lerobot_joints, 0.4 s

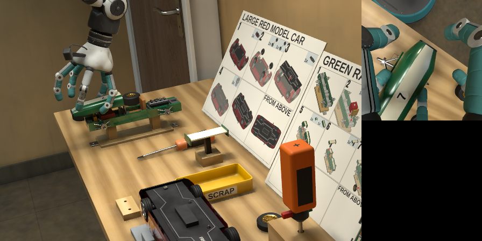R joints -26 26 112 12 66 -53, 394 219 127, -42 0 -91, 28 95 -13, 100, tips 0 -58 146, 55 -18 147, 34 47 146, -34 48 147, -55 -18 147. Torso joints 679. Base. Camera 218 -1226 628, 26 89 -38, 94 -32 -11
{"j1.pos": -26.3, "j2.pos": 25.5, "j3.pos": 111.8, "j4.pos": 11.9, "j5.pos": 65.7, "j6.pos": -52.8, "grip.pos": 63, "thumb_x.pos": 0.0, "thumb_y.pos": -58.1, "thumb_z.pos": 146.4, "index_x.pos": 55.1, "index_y.pos": -17.8, "index_z.pos": 146.5, "middle_x.pos": 34.2, "middle_y.pos": 46.6, "middle_z.pos": 146.5, "ring_x.pos": -33.5, "ring_y.pos": 47.7, "ring_z.pos": 146.7, "little_x.pos": -55.0, "little_y.pos": -17.9, "little_z.pos": 147.2, "t1.pos": 678.5, "forward.pos": 0.0, "left.pos": 0.0, "turn_left.pos": 0.0}

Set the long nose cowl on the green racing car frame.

{"j1.pos": -26.0, "j2.pos": 28.3, "j3.pos": 109.8, "j4.pos": 12.1, "j5.pos": 67.4, "j6.pos": -54.0, "grip.pos": 62, "thumb_x.pos": 0.0, "thumb_y.pos": -57.2, "thumb_z.pos": 146.4, "index_x.pos": 55.4, "index_y.pos": -17.9, "index_z.pos": 146.5, "middle_x.pos": 33.8, "middle_y.pos": 47.4, "middle_z.pos": 146.5, "ring_x.pos": -33.7, "ring_y.pos": 43.7, "ring_z.pos": 145.7, "little_x.pos": -53.1, "little_y.pos": -15.9, "little_z.pos": 146.2, "t1.pos": 678.6, "forward.pos": 0.0, "left.pos": -0.1, "turn_left.pos": 0.0}
